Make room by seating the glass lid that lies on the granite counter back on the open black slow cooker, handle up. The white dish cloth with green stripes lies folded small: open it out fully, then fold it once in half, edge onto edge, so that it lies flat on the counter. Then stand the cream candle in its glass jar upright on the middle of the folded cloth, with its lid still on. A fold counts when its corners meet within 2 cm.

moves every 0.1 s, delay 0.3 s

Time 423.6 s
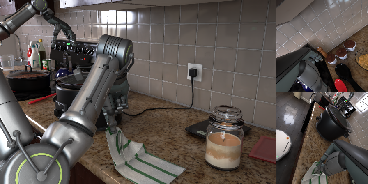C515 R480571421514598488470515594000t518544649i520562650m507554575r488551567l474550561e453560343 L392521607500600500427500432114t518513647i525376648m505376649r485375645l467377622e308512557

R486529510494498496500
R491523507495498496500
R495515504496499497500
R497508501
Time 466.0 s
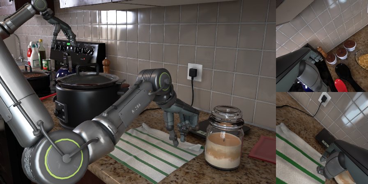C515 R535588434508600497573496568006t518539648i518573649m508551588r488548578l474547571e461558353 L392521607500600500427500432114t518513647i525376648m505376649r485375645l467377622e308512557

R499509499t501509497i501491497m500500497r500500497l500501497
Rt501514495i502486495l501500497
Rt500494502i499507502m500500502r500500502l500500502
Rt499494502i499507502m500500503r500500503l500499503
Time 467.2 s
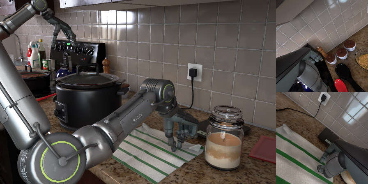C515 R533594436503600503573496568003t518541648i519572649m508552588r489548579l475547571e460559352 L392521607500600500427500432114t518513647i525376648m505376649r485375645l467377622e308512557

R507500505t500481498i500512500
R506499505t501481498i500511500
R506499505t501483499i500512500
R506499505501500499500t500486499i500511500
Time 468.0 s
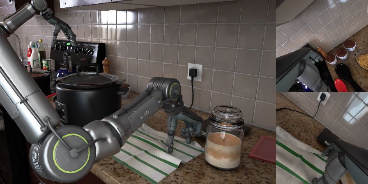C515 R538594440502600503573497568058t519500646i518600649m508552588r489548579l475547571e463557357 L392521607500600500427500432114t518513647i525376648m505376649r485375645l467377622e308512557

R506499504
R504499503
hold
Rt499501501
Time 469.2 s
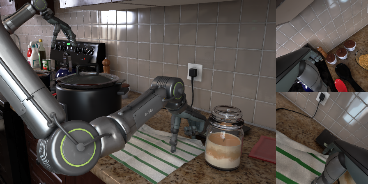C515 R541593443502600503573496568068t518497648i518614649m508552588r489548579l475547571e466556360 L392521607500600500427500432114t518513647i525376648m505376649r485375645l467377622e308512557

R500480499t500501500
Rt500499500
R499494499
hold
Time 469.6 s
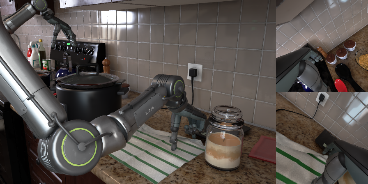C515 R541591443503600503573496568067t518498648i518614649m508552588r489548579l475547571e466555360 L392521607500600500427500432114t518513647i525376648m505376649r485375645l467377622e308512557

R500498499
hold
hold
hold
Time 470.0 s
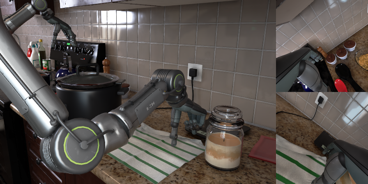C515 R541588443503600503573496568068t518498648i518614649m508552588r489548579l475547571e467555359 L392521607500600500427500432114t518513647i525376648m505376649r485375645l467377622e308512557

hold
R500499499
hold
hold
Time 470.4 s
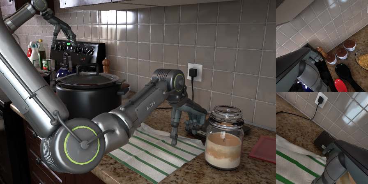C515 R541588443503600503573496568068t518497648i518614649m508552588r489548579l475547571e468555359 L392521607500600500427500432114t518513647i525376648m505376649r485375645l467377622e308512557

R494493502t500503500i500498500
R489487506500499500500t500507500i500494500
R484484510500498500500t500510500i500491500
R481486512t500511500i500490500
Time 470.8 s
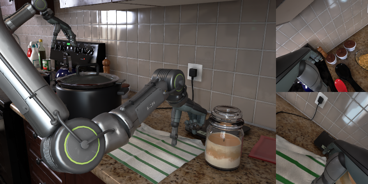C515 R541588443503600503573496568068t518497648i518614649m508552588r489548579l475547571e468555359 L392521607500600500427500432114t518513647i525376648m505376649r485375645l467377622e308512557

R479490513500497500500t500511500i500490500
R477495514500497500500t500511500i500489500
R477497514500497500500t500510500i500489500
R476499515500497500500t500510500i500489500
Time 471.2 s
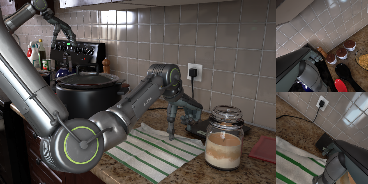C515 R537584446503600503572496569053t518507648i518604649m508552588r489548579l475547571e466555361 L392521607500600500427500432114t518513647i525376648m505376649r485375645l467377622e308512557

R476498515t500509500i500489500
R476499516500497500500t500509500i500489500
R476499515500497500500t500510500i500489500
R476499515500497500500t500510500i500489500
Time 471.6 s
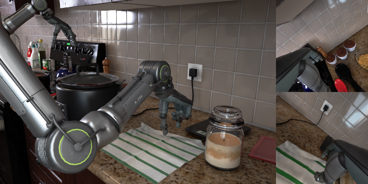C515 R530583450503600503570496571033t518520648i518590650m508552588r489548579l475547571e462558366 L392521607500600500427500432114t518513647i525376648m505376649r485375645l467377622e308512557

R476499515500497500500t500511500i500493500
R476499515t500504500i500494500
R476499515500497501500t500504500
R476500515t500502499i501495499
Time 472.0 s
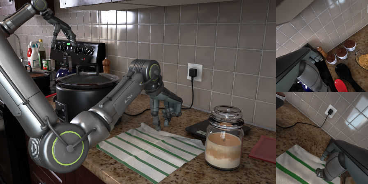C515 R522583456503600503568496574014t518532648i518577650m508551588r489548579l475547571e456561371 L392521607500600500427500432114t518513647i525376648m505376649r485375645l467377622e308512557

R477500514500497500500t500503500i500499500
R477501514500497500500i500501500
R481503512
R484506509
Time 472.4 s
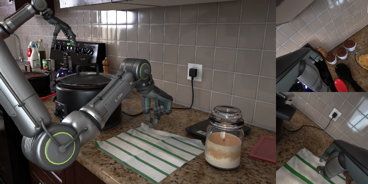C515 R515582461502600503565496576005t518539648i519570650m508552588r489548579l475547571e449563377 L392521607500600500427500432114t518513647i525376648m505376649r485375645l467377622e308512557

R489510506500499500500
R493512503
R496509501
hold
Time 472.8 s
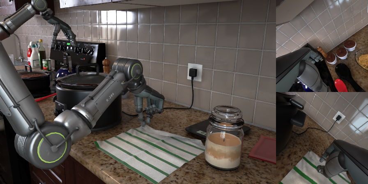C515 R508583466503600503563496577003t518540648i519571650m508552588r489548579l475547571e443565382 L392521607500600500427500432114t518513647i525376648m505376649r485375645l467377622e308512557

hold
hold
hold
R498508501
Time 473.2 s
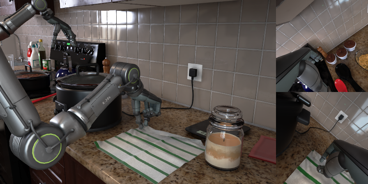C515 R506587467502600503563496578003t518540648i519571650m508552588r489548579l475547571e440565383 L392521607500600500427500432114t518513647i525376648m505376649r485375645l467377622e308512557

R497516503
R497520503
R498518502501500500500
R499512500
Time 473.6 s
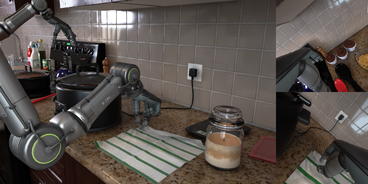C515 R506587467503600503563496578003t518540648i519571650m508552588r489548579l475547571e439565383 L392521607500600500427500432114t518513647i525376648m505376649r485375645l467377622e308512557

hold
hold
hold
hold
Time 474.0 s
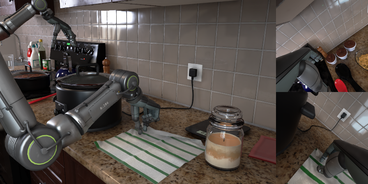C515 R505593468502600503563496578003t518540648i519571650m508552588r489548579l475547571e437566383 L392521607500600500427500432114t518513647i525376648m505376649r485375645l467377622e308512557

R503501502499500501500t500499500i500501500
R505501505t500494500i499504500
R507501507t500490500i499508500
R507501507t500486499i499510500
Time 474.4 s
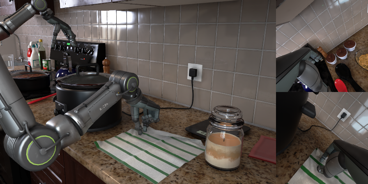C515 R505593468503600504563496578003t518541648i519571650m508552588r489548579l475547571e437566383 L392521607500600500427500432114t518513647i525376648m505376649r485375645l467377622e308512557

R507501507t501484499i500511500
R506500506t501482499i500511500
R506500506501500499500t501481499i500511500
R506500505t501482499i500511500
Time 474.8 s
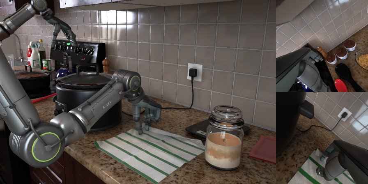C515 R507594470502600502563497578016t517532648i518578649m508552588r489548579l475547571e439565385 L392521607500600500427500432114t518513647i525376648m505376649r485375645l467377622e308512557

R506499506t501483499i500511500
R506499506t500484499i500511500
R506499506t500485499i500511500
R506499506i500512500
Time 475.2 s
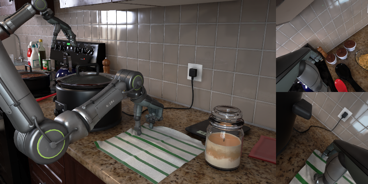C515 R509594473502600503563497578043t519511646i518592650m508552588r489548579l475547571e441564387 L392521607500600500427500432114t518513647i525376648m505376649r485375645l467377622e308512557

R505499505501500500500t499500502i500511500
R504499504i500509499
R503499502
R502499501t500503501i500502500
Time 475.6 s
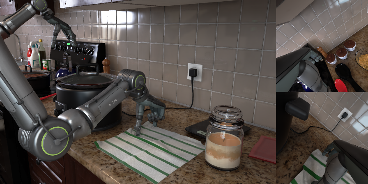C515 R511594475502600503563496578069t519492645i518607650m508552588r489548579l475547571e443563389 L392521607500600500427500432114t518513647i525376648m505376649r485375645l467377622e308512557

Rt500502501
Rt500502501
hold
hold
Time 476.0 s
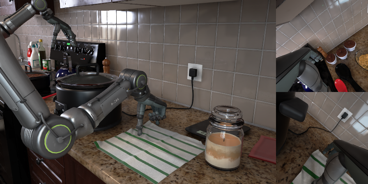C515 R512594477502600503563496578071t518495647i518616649m508552588r489548579l475547571e444562390 L392521607500600500427500432114t518513647i525376648m505376649r485375645l467377622e308512557

hold
R501490498500501499500
R501482497t500502500
R501481497500502499500
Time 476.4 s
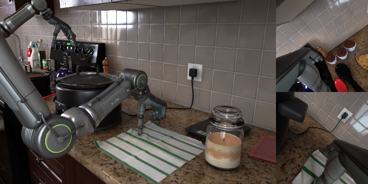C515 R512593477502600503563496578071t518495648i518616649m508552588r489548579l475547571e444562390 L392521607500600500427500432114t518513647i525376648m505376649r485375645l467377622e308512557

Rt500499500
hold
hold
hold
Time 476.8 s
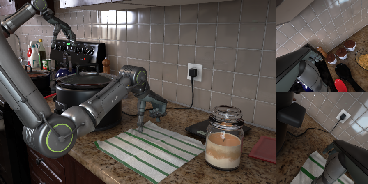C515 R513590477503600503564496577069t518497648i518615649m508552588r489548579l475547571e445562390 L392521607500600500427500432114t518513647i525376648m505376649r485375645l467377622e308512557

R500499499
R503493497500503500500t500502500i500497500
R508484492499508499500t500506500i500494500
R514478488498514498500t500509500i500491500
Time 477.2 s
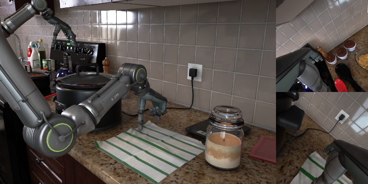C515 R513589476503600503564496576070t518496648i518616649m508552588r489548579l475547571e445562390 L392521607500600500427500432114t518513647i525376648m505376649r485375645l467377622e308512557

R517480485497518497500t500510500i500490500
R519486484496520497500t500510500i500490500
R519492484496521497500t500509500i500490500
R520495484496521497500t500509500i500490500
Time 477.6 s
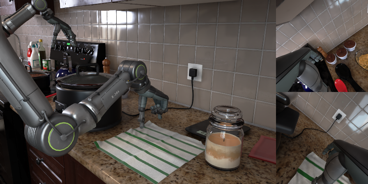C515 R515585475504600502570496572061t518501648i518609649m508552588r489548579l475547571e446561391 L392521607500600500427500432114t518513647i525376648m505376649r485375645l467377622e308512557

R520498484495521497500t500509500i500489500
R520498484495521497500t500509500i500489500
R520499484495521497500t500509500i500489500
R520500484495521498500t500510500i500489500
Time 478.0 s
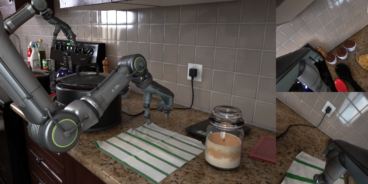C515 R521582470507600497584496554043t518513648i518596650m508552588r489548579l475547571e447560394 L392521607500600500427500432114t518513647i525376648m505376649r485375645l467377622e308512557

R520500484495521498500t500511500i500489500
R520499484495521498500t500511500i500493500
R520500483495521499500t500511499i500493499
R520499483495521499500t500504499i500494499
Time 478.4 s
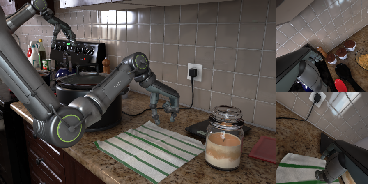C515 R528582465508599490594496533025t518524649i518582650m508551588r489548579l475547571e449558397 L392521607500600500427500432114t518513647i525376648m505376649r485375645l467377622e308512557

R521499483494521500500t501512496i502484495m500500497r500500498l500500498
R521499483494521500500t500501500i500499500m499500500r499500500l501500500
R521500484494521500500t500501501
R521500484495521500500m500500502r500500501l500500501
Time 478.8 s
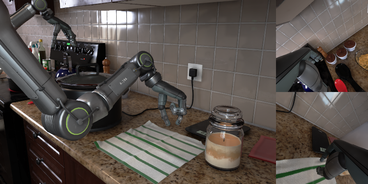C515 R534582460505598483599496511008t518537648i518572649m508551588r489548579l475547571e454555400 L392521607500600500427500432114t518513647i525376648m505376649r485375645l467377622e308512557

R521501484495520500500t501506498i501494498m500500499r500500499l500500499
R521501483495520501500t500501500i500501500m501500500r501500500l501500500
R520502484495519501500m500500501l501500500
R518504485496518501500m500500501r500500501l500500501
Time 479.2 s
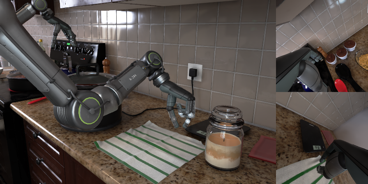C515 R541582455500597476599497487004t518539648i519570649m507552588r488548579l475547571e461550404 L392521607500600500427500432114t518513647i525376648m505376649r485375645l467377622e308512557

R515507488497514501500
R510507491498510501500
hold
hold
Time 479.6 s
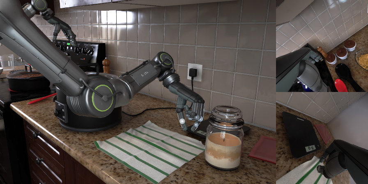C515 R547583450493596472594496466003t518540648i519570649m508552589r489548579l475546571e470542408 L392521607500600500427500432114t518513647i525376648m505376649r485375645l467377622e308511557

hold
hold
R500506498
R500513498500500499500
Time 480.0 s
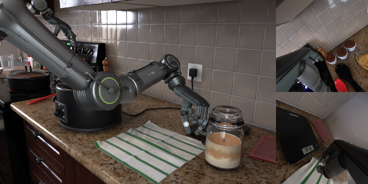C515 R550585448490595471591497458003t518540648i519570649m508552589r488548579l474546571e473539409 L392521607500600500427500432114t518513647i525376648m505376649r485375645l467377622e308511557

R499519498
R499521498
R499518498
R499514498
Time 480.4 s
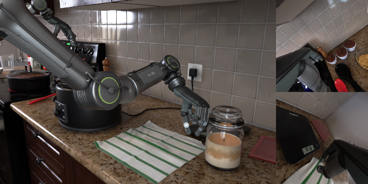C515 R550587448490595471591496458003t518540648i519570649m508552589r488548579l474546571e473539409 L392521607500600500427500432114t518513647i525376648m505376649r485375645l467377622e308511557

R499508498
hold
hold
hold
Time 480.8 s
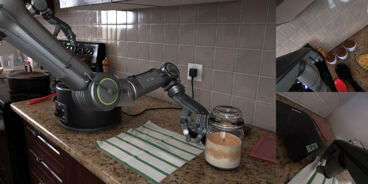C515 R550593448491595470591496458003t518540648i519570649m508552589r488548579l474546571e472540410 L392521607500600500427500432114t518513647i525376648m505376649r485375645l467377622e308511557

R504501496t500495500i499505500
R508501494500501501500t501490500i499509500
R510501493t501485500i499511500
R510501493t501483500i499511501
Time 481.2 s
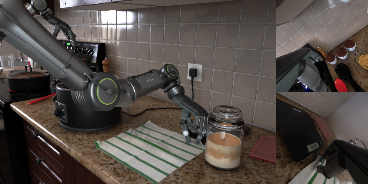C515 R549594448491595471591496458003t517541648i519570649m508552589r488548579l474546571e471540410 L392521607500600500427500432114t518513647i525376648m505376649r485375645l467377622e308511557

R508500493t502481500i500511501
R507500494t502480499i500511500
R506500495500500499500t502479499i500511500
R505500496t502484499
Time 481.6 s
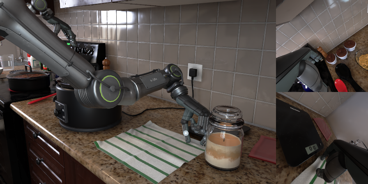C515 R552594446490595470590496457021t517528647i518582649m508552589r488548579l474546571e474538410 L392521607500600500427500432114t518513647i525376648m505376649r485375645l467377622e308512557

hold
R502500497t502497501
Rt500501502
Rt500508502
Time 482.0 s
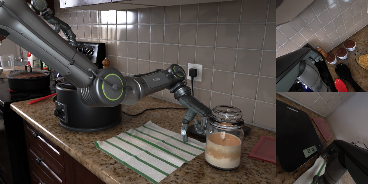C515 R555594445490595471590496457049t518506646i518595649m508552589r488548579l474546571e475537409 L392521607500600500427500432114t518513647i525376648m505376649r485375645l467377622e308511557

Rt500507501
R499501497
Rt501505500
Rt501505500
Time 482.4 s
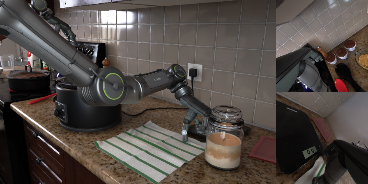C515 R555593445490595471590496457052t518505648i518596649m508552589r488548579l474546571e476537409 L392521607500600500427500432114t518513647i525376648m505376649r485375645l467377622e308511557

R500501497t501505500
Rt501506500
R500498497500499499500t501506500
R498488496500497499500t501506500
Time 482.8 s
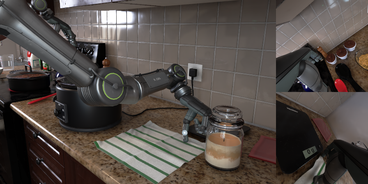C515 R555593445490595471590496457048t517508648i518596649m508552589r488548579l474546571e476537409 L392521607500600500427500432114t518513647i525376648m505376649r485375645l467377622e308512557

R496481495500496499500t502509500i501491499m500500499r500500499l500500499
R496481496t500501500i500501500
Rt500499500i500502500r499500500l501500500
R498495498t500498500r500500501
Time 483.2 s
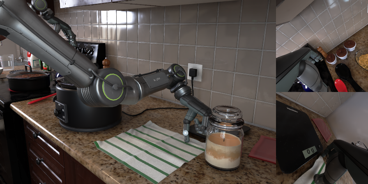C515 R555593445490595471591496458043t517513648i518596649m508552589r488548579l474546571e475537408 L392521607500600500427500432114t518513647i525376648m505376649r485375645l467377622e308512557

Rm500500501
hold
Rt500501500i500499500
R495494496501495500500t500505500i500496500
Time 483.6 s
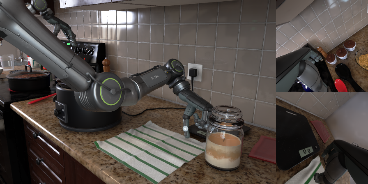C515 R554588444492595470592496461041t518515648i518596649m508552588r488548579l475546571e474539406 L392521607500600500427500432114t518513647i525376648m505376649r485375645l467377622e308511557

R488486492502488500500t500508500i500492500
R481483488502482499500t500510500i500494500
R477484486503478499500t500504500i500495500
R476489484503476499500t500503500i500495500
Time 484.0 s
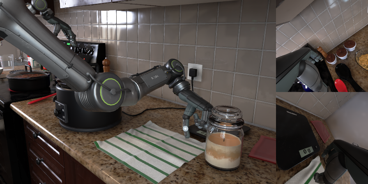C515 R554588444492595470592496461039t518516648i518595649m508552589r488548579l475546571e474540406 L392521607500600500427500432114t518513647i525376648m505376649r485375645l467377622e308511557

R476494483503476500500t500499500i500498500
R477497483503476500500t500508499i500491499m500500498r500500498l500500498
R477498482503476500500t500501500i500499500m500500499r500500499l499500500
R478499481504476500500t500503500i500497500l500500501
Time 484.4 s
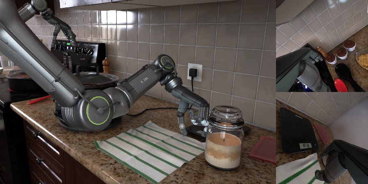C515 R548583441500596472598495483028t518524648i518587649m508552589r488548579l475546571e467550395 L392521607500600500427500432114t518513647i525376648m505376649r485375645l467377622e308511557

R478500480504475501500t500498500i500503500m500500501r500500501l500500501
R479500479504476501500
R480500478504476502500t500499500
R482500476504476502500
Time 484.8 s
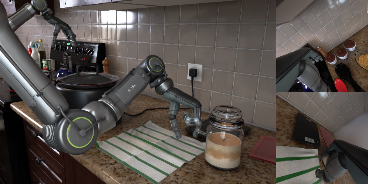C515 R541583436507597476599495510022t518527648i518583649m508552588r488548578l474546571e459558382 L392521607500600500427500432114t518513647i525376648m505376649r485375645l467377622e308511557

R483501475504476503500
R484501474504476503500
R485501473504476504500
R485500473504476504500
